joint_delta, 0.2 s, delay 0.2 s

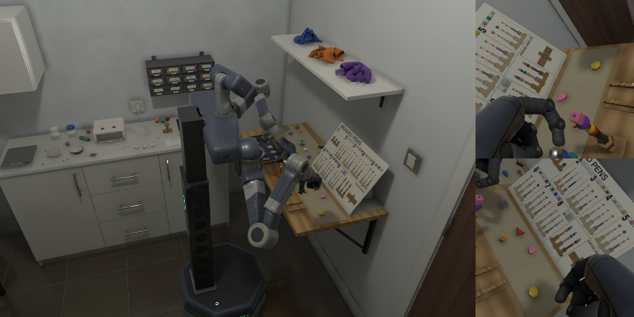R joints 91 63 -48 129 93 -101 -1, 320 -291 1066, 0 0 -100, 87 49 0, 13, tips 17 27 106, 18 66 108, 6 43 74, -10 40 66, -21 39 59. L joints 26 103 -89 126 66 -67 69, 345 -17 1016, 0 0 -100, -77 64 0, 1, tips 7 -35 106, 28 -58 108, 7 -44 73, -10 -41 65, -22 -39 59. Torso joints 577. Base. Camera -297 -1358 2062, 23 79 -57, 96 -28 0

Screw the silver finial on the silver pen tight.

Ri500500500m500500500r500500500l500500500 L500500500500500500500505t511502499i490497499m500500500r500500500l500500500 B500500500
